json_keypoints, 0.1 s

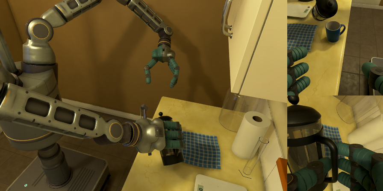R 862 -55 200, 53 63 -56, 78 -10 62, 8, tips 0 -20 232, 37 11 234, 0 16 234, -37 17 234. L 697 361 215, 14 -80 -59, -98 -18 1, 117, tips 0 74 232, 37 -71 235, 0 -71 235, -37 -71 235. Camera 915 -652 855, -25 77 -59, 95 31 1
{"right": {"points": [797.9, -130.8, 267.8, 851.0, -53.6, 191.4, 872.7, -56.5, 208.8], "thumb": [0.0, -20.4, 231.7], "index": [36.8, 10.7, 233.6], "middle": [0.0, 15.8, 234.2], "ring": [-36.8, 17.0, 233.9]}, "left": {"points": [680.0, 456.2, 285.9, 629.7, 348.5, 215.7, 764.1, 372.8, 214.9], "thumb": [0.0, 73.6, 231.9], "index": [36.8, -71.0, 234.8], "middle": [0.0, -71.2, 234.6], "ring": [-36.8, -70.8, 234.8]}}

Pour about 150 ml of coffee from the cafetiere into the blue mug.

{"right": {"points": [786.0, -117.7, 275.9, 846.5, -45.7, 200.7, 861.2, -46.7, 214.3], "thumb": [0.0, -3.3, 223.7], "index": [36.9, 7.3, 232.2], "middle": [0.0, 7.7, 230.5], "ring": [-36.9, 4.8, 229.4]}, "left": {"points": [679.5, 456.1, 286.3, 629.2, 348.5, 215.8, 763.8, 373.0, 215.2], "thumb": [0.0, 73.7, 231.9], "index": [36.9, -71.5, 234.8], "middle": [0.0, -71.1, 234.6], "ring": [-36.9, -70.6, 234.9]}}
